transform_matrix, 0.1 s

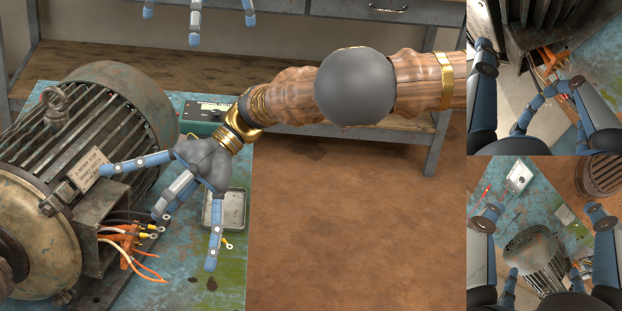R 775 -246 428, 0 0 -100, 0 100 0, 195, tips 0 -110 179, 109 0 179, 0 109 179, -109 0 179. L 811 176 216, 61 54 -57, -3 -71 -70, 3, tips 0 11 163, 129 0 171, 0 -12 163, -132 0 168. Camera 672 1170 1076, 0 -82 -58, -100 -5 6
right matrix: -1.000 0.000 -0.002 0.775 0.000 1.000 0.000 -0.246 0.002 0.000 -1.000 0.428; gripper: 0.195; thumb: 0.000 -0.110 0.179; index: 0.109 0.000 0.179; middle: 0.000 0.109 0.179; ring: -0.109 0.000 0.179
left matrix: 0.788 -0.027 0.615 0.811 -0.446 -0.713 0.541 0.176 0.424 -0.700 -0.574 0.216; gripper: 0.003; thumb: 0.000 0.011 0.163; index: 0.129 0.000 0.171; middle: 0.000 -0.012 0.163; ring: -0.132 0.000 0.168

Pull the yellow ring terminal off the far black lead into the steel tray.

right matrix: -1.000 0.000 -0.001 0.776 0.000 1.000 0.000 -0.246 0.001 0.000 -1.000 0.428
left gripper: 0.000; thumb: 0.000 -0.001 0.154; index: 0.136 0.000 0.166; middle: 0.000 0.006 0.149; ring: -0.127 0.000 0.171
